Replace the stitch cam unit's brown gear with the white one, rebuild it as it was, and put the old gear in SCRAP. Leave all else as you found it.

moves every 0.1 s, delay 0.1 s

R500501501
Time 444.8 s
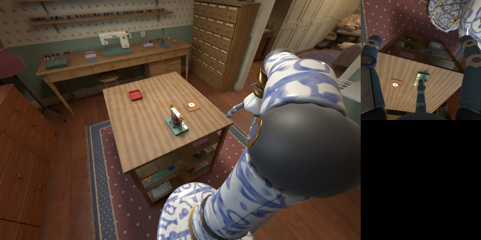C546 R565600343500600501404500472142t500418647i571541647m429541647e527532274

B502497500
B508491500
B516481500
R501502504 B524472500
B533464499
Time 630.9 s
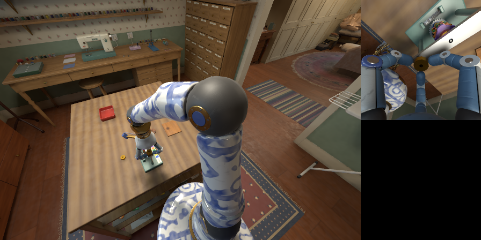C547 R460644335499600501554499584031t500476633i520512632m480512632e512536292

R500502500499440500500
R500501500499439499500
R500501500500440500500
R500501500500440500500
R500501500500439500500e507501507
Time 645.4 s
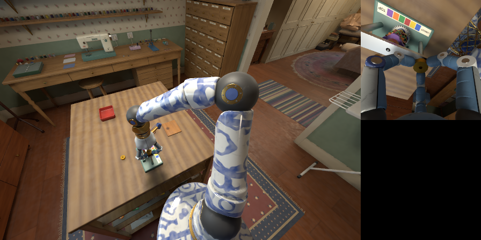C547 R460645335500600501544501410024t500480632i517510633m482510633e529545313

Rt500505497i493496495m507496495
Rt500508496i491495493m509495493
R500501500500504500500t500506497i492495494m509496494
R500501500500525500500m509496495
R500501500500547500500i492495495
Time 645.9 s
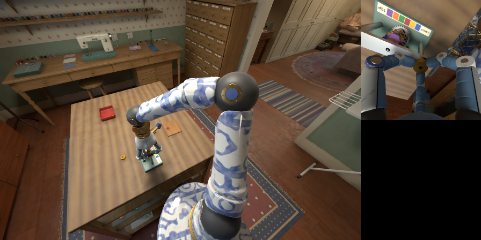C547 R460645335500600500531500405022t500481631i516509632m483510632e528545312

R500501500500558500500i491495494m509494494
R500501500500560500500t500506497i489495493m510493494
R500500500500561500500t500507496i488494492m511493492
R500500500500560500500t500508496i487494492m511492492
R501501500500561500500
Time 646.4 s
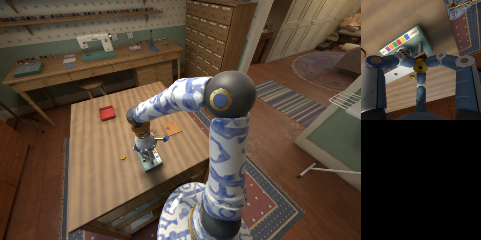C547 R460645336500600500439500420021t500481631i516508632m484510632e522540304

R501501500501561500500
R501501500501560500500
R501501500500560500500
R501501500500560500500
R501501500500561500500
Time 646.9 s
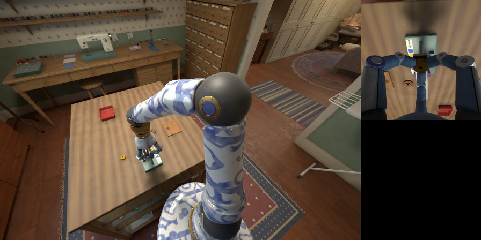C547 R460645336500600500404500529021t500482631i516509632m484510632e515538297

R501501500500560500500
R501501500501560500500
R501501500501560500500
R501501500500561500500i486495491
R501501500500561500500
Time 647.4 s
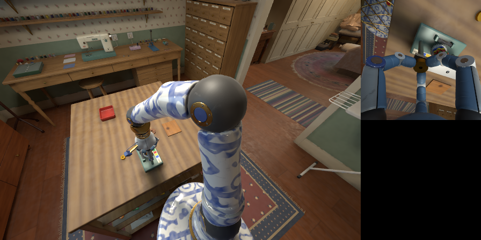C547 R459645336500600501471499596021t500481631i516509632m484510632e513537294

R501501499501561500500
R501501499501561500500
R501501499500560500500
R501501499500561500500
R501501499500561500500e500499498
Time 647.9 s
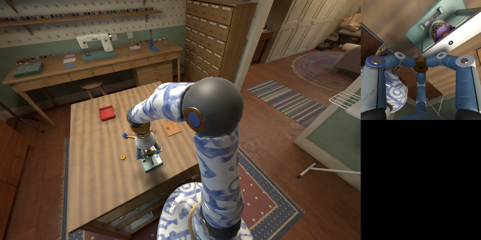C547 R459645336499600501573500569021t500481631i516509632m484510632e510537291

R501501499500560500500t500508495i486496492
R501501499500560500500t500506496i489497494m508494494
R501501499500561499500t500502499i496499499m503498499
R501501499500556499500t500499500i501500500m500501500
R500501499500536500500t500499500m499501500
